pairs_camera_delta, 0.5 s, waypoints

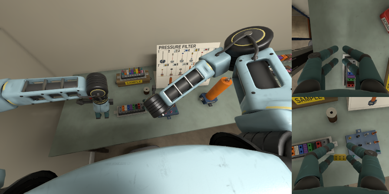R 37 43 565, 1 6 100, 100 2 -2, 28, tips 19 -22 131, 19 22 131, -19 24 131, -19 -24 132. L -221 80 512, -24 54 80, -16 -84 52, 9, tips 19 12 131, 19 -12 131, -19 -13 131, -19 12 131. Base. Head -11 58. Camera 619, 0 -52 -85

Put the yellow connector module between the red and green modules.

R: position x=-58 y=-13 z=+8 rotation rx=+0.0 ry=-25.5 rz=-40.5 grip=+1 thumb thumb_x=+0 thumb_y=+0 thumb_z=+0 index index_x=+0 index_y=+0 index_z=+0 middle middle_x=+0 middle_y=-15 middle_z=-5 ring ring_x=+0 ring_y=+16 ring_z=-5 | L: position x=+0 y=+0 z=+0 rotation rx=+0.0 ry=-0.1 rz=+0.0 grip=-1 thumb thumb_x=+0 thumb_y=-1 thumb_z=-1 index index_x=+0 index_y=+0 index_z=+0 middle middle_x=+0 middle_y=-1 middle_z=+1 ring ring_x=+0 ring_y=+0 ring_z=+0 | base forward=+0 left=+0 turn_left=+0.0
